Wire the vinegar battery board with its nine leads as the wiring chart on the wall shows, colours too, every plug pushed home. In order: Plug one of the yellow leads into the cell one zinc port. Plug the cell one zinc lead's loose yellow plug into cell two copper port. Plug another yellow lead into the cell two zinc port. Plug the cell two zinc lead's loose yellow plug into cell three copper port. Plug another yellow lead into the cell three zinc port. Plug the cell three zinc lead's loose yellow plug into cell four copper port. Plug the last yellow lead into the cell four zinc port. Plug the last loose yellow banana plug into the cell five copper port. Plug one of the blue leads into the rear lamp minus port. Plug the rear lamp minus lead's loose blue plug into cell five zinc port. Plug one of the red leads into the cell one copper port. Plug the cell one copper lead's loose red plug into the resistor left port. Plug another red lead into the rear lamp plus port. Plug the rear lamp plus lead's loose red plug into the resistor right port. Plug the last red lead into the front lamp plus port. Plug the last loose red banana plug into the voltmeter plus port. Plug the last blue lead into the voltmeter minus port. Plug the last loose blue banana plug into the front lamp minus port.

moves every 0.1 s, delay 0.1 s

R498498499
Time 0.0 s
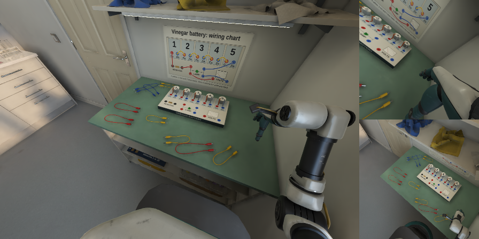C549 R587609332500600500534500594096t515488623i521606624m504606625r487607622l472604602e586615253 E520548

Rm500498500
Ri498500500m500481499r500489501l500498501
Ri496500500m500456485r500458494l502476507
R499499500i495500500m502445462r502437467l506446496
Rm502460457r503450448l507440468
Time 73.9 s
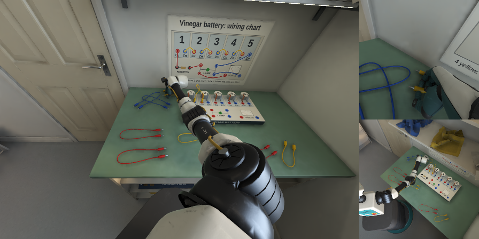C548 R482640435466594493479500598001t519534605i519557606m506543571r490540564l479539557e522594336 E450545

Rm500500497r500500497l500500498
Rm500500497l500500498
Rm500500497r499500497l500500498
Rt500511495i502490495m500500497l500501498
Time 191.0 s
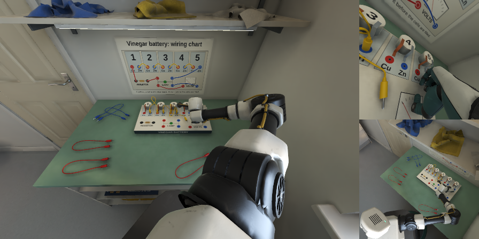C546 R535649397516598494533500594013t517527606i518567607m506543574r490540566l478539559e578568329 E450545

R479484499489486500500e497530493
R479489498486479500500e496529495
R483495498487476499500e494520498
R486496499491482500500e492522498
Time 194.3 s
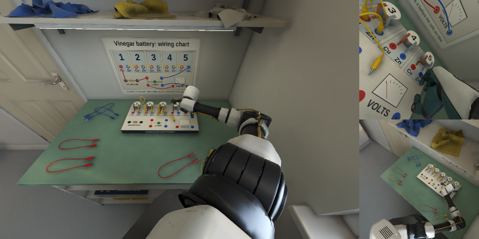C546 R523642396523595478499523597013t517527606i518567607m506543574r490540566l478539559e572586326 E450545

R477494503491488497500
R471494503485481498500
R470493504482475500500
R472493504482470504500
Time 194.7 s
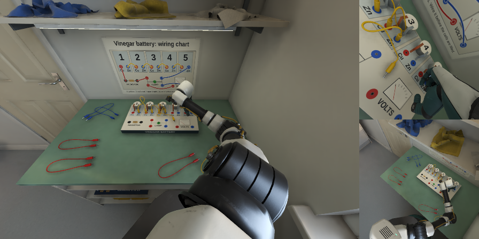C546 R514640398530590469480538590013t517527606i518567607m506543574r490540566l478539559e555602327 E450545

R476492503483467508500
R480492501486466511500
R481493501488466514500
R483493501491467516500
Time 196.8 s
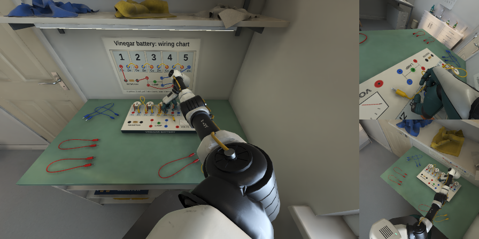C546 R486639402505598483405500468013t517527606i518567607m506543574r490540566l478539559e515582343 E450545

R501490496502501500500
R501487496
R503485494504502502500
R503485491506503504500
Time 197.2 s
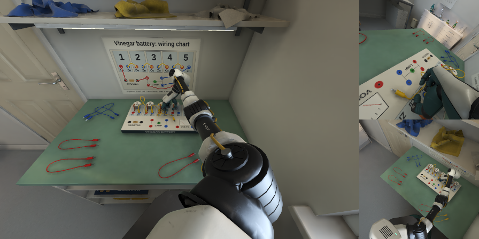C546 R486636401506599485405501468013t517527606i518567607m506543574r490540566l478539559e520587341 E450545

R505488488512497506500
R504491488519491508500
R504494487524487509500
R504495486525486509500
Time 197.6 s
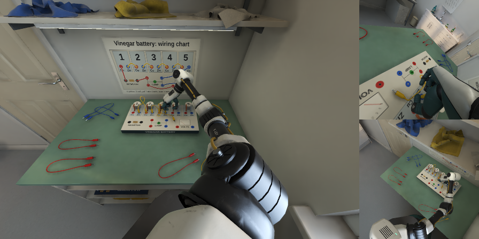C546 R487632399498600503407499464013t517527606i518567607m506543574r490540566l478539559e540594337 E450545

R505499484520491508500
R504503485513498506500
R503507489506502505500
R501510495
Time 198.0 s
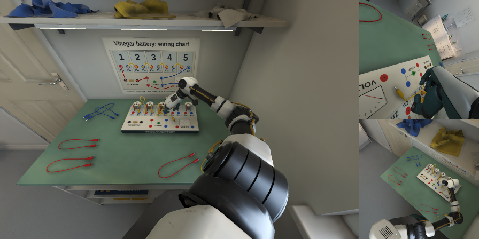C546 R488632394486594530412502453013t517527606i518567607m506543574r490540566l478539559e564585332 E450545

R500508499501501501500
hold
R500499499
hold
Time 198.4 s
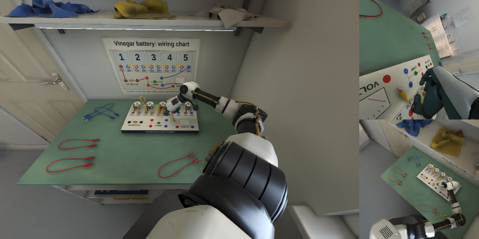C546 R489635393484593532411501455013t517527606i518567607m506543574r490540566l478539559e568583331 E450545

hold
R501500500498500499500
R502503501494501498500
R503506502488503495500
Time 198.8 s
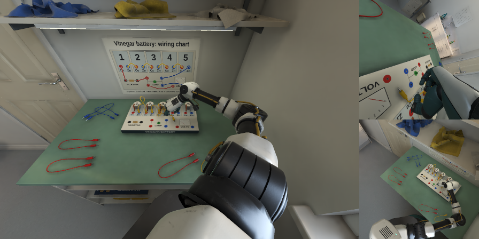C546 R489636393485594531411501455013t517527606i518567607m506543574r490540566l478539559e567584331 E450545

R503508504481505492500
R502509504477506490500
R502510503476506489500
R502510502477505490500
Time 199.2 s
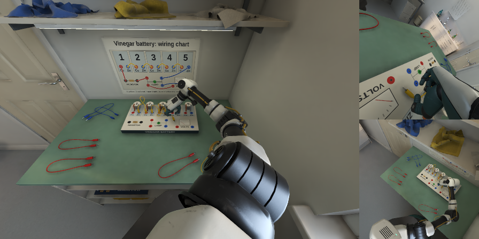C546 R491640394495600508408499461013t517527606i518567607m506543574r490540566l478539559e552595333 E450545

R501510502480504491500
R500511500486503493500
R500514497493501496500
R501515497
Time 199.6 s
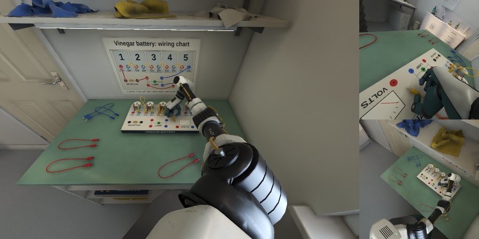C546 R492645394507598479406499467013t517527606i518567607m506543574r490540566l478539559e529594338 E450545

R502511498
R501506498
R501504498
R500502497
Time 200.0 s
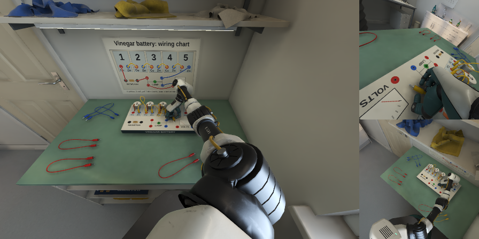C546 R492650394508597477406500467013t517527606i518567607m506543574r490540566l478539559e524592339 E450545

hold
R500499497
hold
hold
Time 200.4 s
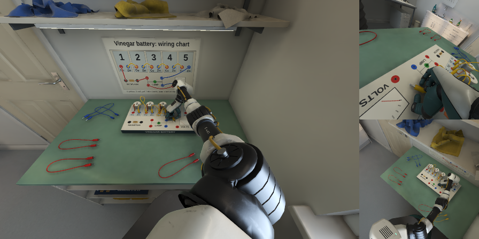C546 R492651394508597478406500467013t518527606i518567607m506543574r490540566l478539559e523592339 E450545

Rt499500501
hold
hold
hold
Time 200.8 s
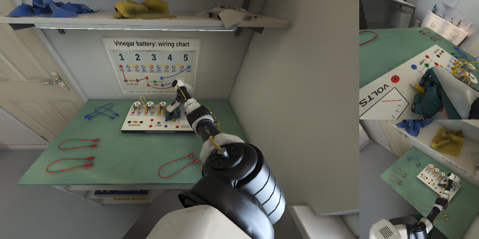C546 R492651394508597478406500467013t518527606i518567607m506543574r490540566l478539559e523592339 E450545

hold
hold
hold
hold
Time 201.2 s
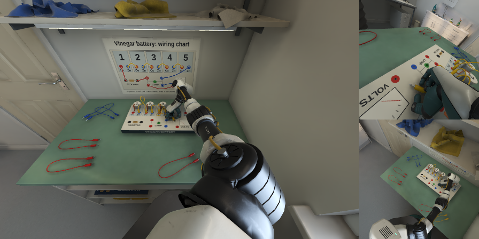C546 R492651394508597478406500467013t517527606i518567607m506543574r490540566l478539559e523592339 E450545

R500500498t500505500i500495500
R499500498
hold
Ri501495500
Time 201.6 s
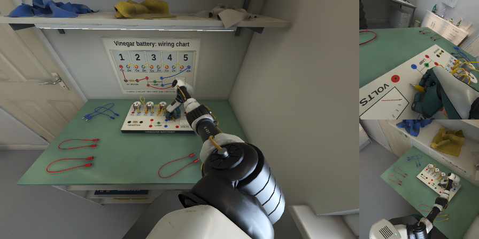C546 R492651395508597478406500467008t518530606i518563607m506543574r490540566l478539559e522592340 E450545

hold
R500499497t500502501i501496501
Rt499503501i500496501
Rt500502500i500498500
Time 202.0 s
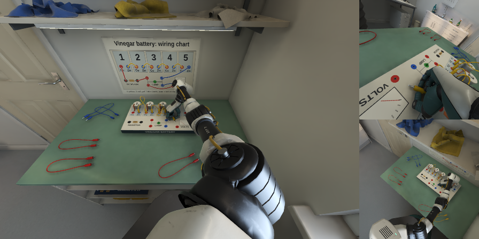C546 R492651395508597478406500467004t518532606i519559608m506543574r490540566l478539559e522592340 E450545

Rt500502498i500497498
R500499497t501507495i502492494m500500497r500500497l501500498
R500496498t501513493i502487492
R500491498t501511495i502489494m500500497r500500497l501501497
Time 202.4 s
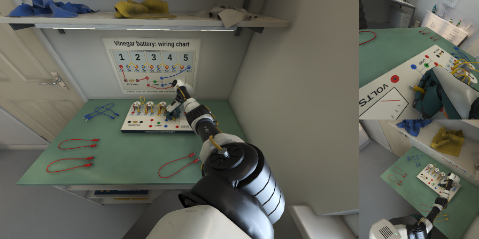C546 R492651395508597478406500467001t518534605i519557607m506543573r490540565l478539559e522592339 E450545

R501485498501501499500t501507497i499492497m500500497r500500497
R501483500504504496500t502506498i496495498m500500497l501500498
R500482502507507494500m500500497r500500497l500500498
R498485503512510491500m500500497l500500498
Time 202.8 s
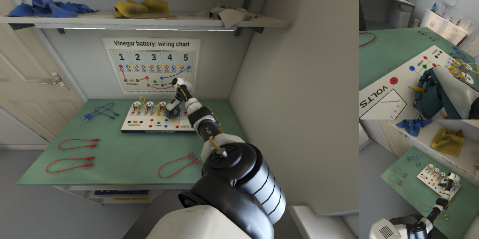C546 R492647395510597480405503469001t517534606i519556607m506543569r490540561l479540555e526594338 E450545

R497488503516511489500m500500497r500501497l500500498
R497489503520512488500
R497489504525514489500m500501497r500501498l500501498
R498490505530513491500
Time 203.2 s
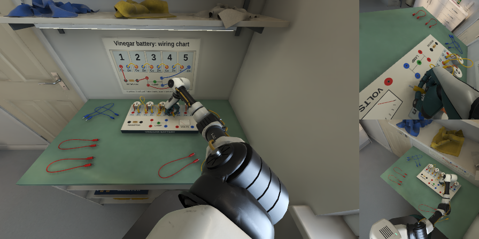C546 R491642398523597499404523487001t518534606i519556607m506543565r490541558l479540553e536600333 E450545

R498490506534510493500t501507496r500501498
R498490506536505498500m500501499l500501499
R499491507535500503500t501509495i501492496r500501499
R500492509533494507500t501510495i502491495r499501499
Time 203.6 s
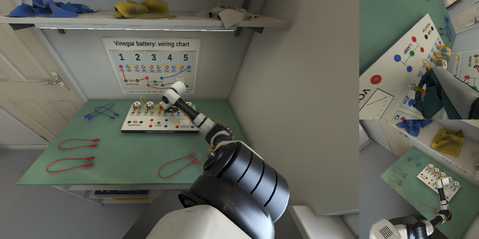C546 R491638403534586538406531515001t518534606i519557607m506545563r490542556l478541551e547608325 E450545

R501494510527490510500t501512494i502489494
R501498510520487512500t502513493i503488493
R501504511515485514500t502514492i503487492r500501500
R501509509510487512500
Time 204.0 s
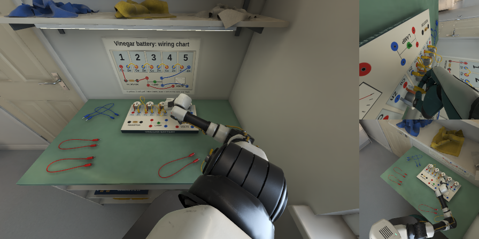C546 R490636408517568572401512512001t518535606i519556607m506545563r490542556l478542551e564605319 E450545

R501512505506492507500
R499510501t502510495i502490495
R499508499t501506497i501495497
R499503499
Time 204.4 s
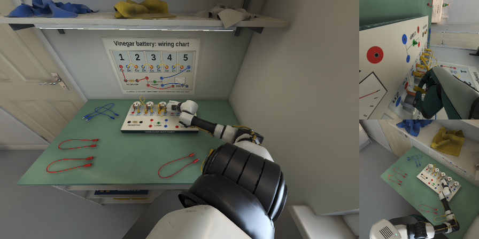C546 R490641411500561579400500500001t518535606i519556607m506545563r490543556l478542551e569603317 E450545

hold
hold
R499500503
R498500506
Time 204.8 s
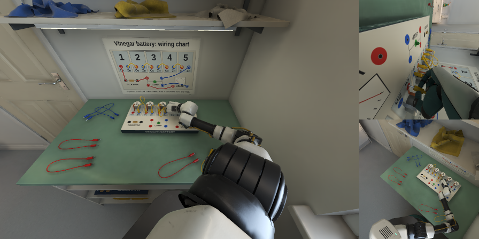C546 R490642411500561579400500500002t518535606i519557607m506545563r490543556l478542551e568604316 E450545

R498500507
R499501507
R498501506
R498501504
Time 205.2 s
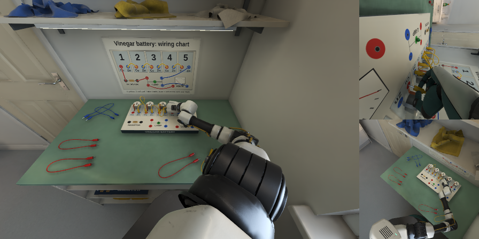C546 R490643414500561579400500500002t518535606i519557607m506545563r490543556l478542551e565606317 E450545

R497500503
R497500503
R497501504
R498500504
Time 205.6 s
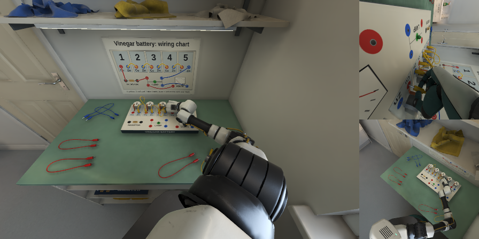C546 R489644416500561579400500500002t518535606i519557607m506545563r490543556l478542551e562608317 E450545

R498500503
R498500502i501493497
R498501502
R498502503t501508496i502491496
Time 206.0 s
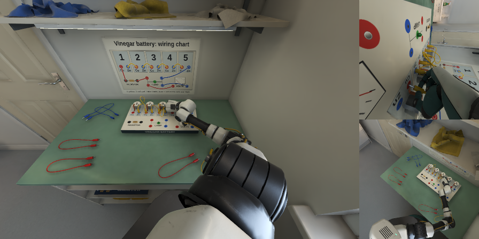C546 R488644418500561579400500500002t518535606i519557607m506545563r490543556l478542551e560609318 E450545

R498504502t501510496i502490495
R498507501t501512495i502488494
R499506499t501513493i502487493
R500505497t502516492i502486492
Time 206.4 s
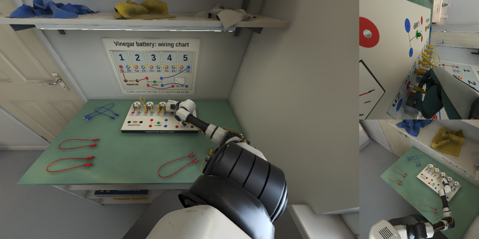C546 R487644419498561579400498499001t518534606i519556608m506545563r490543556l478542551e558609319 E450545

R500501496t503517491i500486490
R500499495
R500498494
R501498493
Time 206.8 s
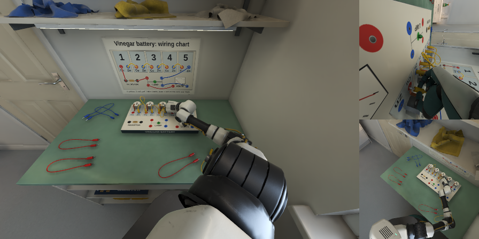C546 R488645417499561579400500499001t515535606i519555608m506545563r490543556l478542551e560609317 E450545

R501498492
R501499493
R501499494
R501499494t504515492i503487491
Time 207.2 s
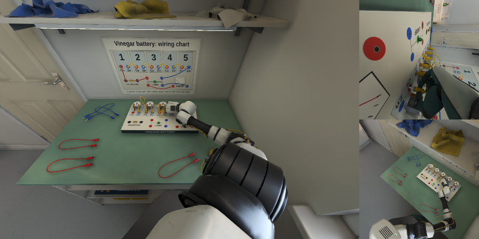C546 R488644415500561579400500500001t516535606i519555608m506545563r490543556l478542551e562608316 E450545

Rt504516491i503485490
R500499498
hold
Rt503512494i502489493
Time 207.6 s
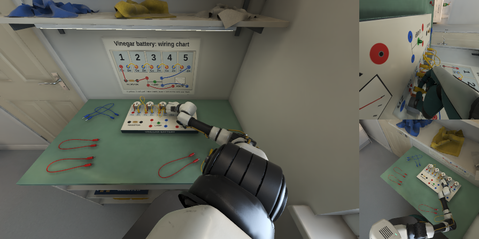C546 R489645413500561579400500500001t516535606i519556608m506545563r490543556l478542551e564608316 E450545

Rt503513493i503488492
Rt502508496i500492495
Ri499493496
Rt503507497
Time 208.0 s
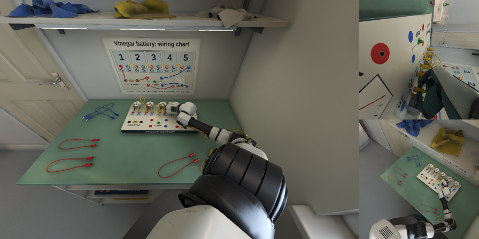C546 R489645413500561579400500500001t515535606i518556608m506545563r490543556l478542551e564608316 E450545

Rt503509496i502490495
R500501499t503511494i502489493
R500504499t503512494i501488493
R500506499
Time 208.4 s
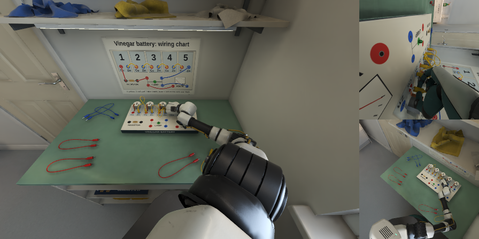C546 R489645413500561579400500500001t516535606i522556608m506545563r490543556l478542551e564608316 E450545

R499505499i496490494
R499506498t505513494i498488493
R500508498t506515493i498486491
R500508499t507517491i498485490
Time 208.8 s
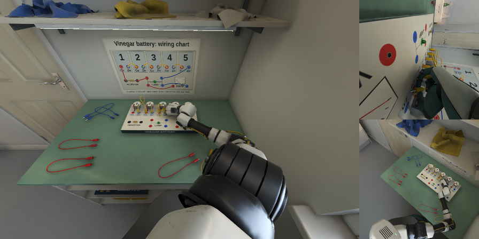C546 R489647413500561579400500500000t513536605i524555608m506545563r490543556l478542551e562610315 E450545

R500508499t509519489i500482486
Rt511520488i503480484
Rt513522487i505478483
hold
